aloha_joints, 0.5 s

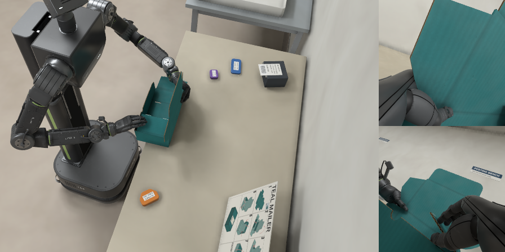R joints -31 28 -20 123 -29 10 47, 349 -67 892, 60 55 -57, 51 29 81, 24, tips 14 33 105, 17 67 108, 3 72 106, -11 79 103, -23 79 90. L joints -1 36 -22 100 107 -20 -5, 483 124 883, 15 -93 -33, -98 -11 -14, 0, tips 15 -32 103, 18 -42 105, 4 -41 104, -10 -39 102, -23 -40 91. Torso joints 764. Base. Camera 794 -928 2373, -13 52 -84, 95 32 6
[-0.018, 0.627, -0.381, 1.742, 1.861, -0.355, -0.089, 0.00, 0.015, -0.032, 0.103, 0.018, -0.042, 0.105, 0.004, -0.041, 0.104, -0.010, -0.039, 0.102, -0.023, -0.040, 0.091, -0.534, 0.490, -0.358, 2.145, -0.511, 0.183, 0.816, 0.29, 0.014, 0.033, 0.105, 0.017, 0.067, 0.108, 0.003, 0.072, 0.106, -0.011, 0.079, 0.103, -0.023, 0.079, 0.090, 0.764, 0.000, 0.000, 0.000]

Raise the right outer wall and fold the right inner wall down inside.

[-0.018, 0.621, -0.384, 1.732, 1.861, -0.359, -0.093, 0.00, 0.014, -0.062, 0.086, 0.016, -0.021, 0.094, 0.004, -0.032, 0.099, -0.009, -0.034, 0.099, -0.023, -0.040, 0.091, -0.477, 0.540, -0.453, 2.189, -0.543, -0.019, 0.802, 0.29, 0.014, 0.036, 0.105, 0.016, 0.060, 0.107, 0.003, 0.066, 0.106, -0.011, 0.072, 0.102, -0.023, 0.074, 0.092, 0.763, 0.000, 0.000, 0.000]
